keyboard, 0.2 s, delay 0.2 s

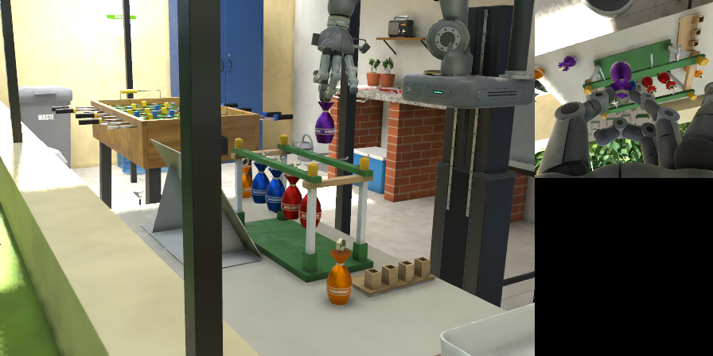R 166 138 1609, -14 98 -11, 21 -8 -97, 21, tips 0 -26 176, 30 126 155, 0 18 179, -30 -25 119. Base. Camera 551, 0 23 97, 100 -1 0

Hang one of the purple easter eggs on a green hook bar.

> d10 f28 w29 q4 x15
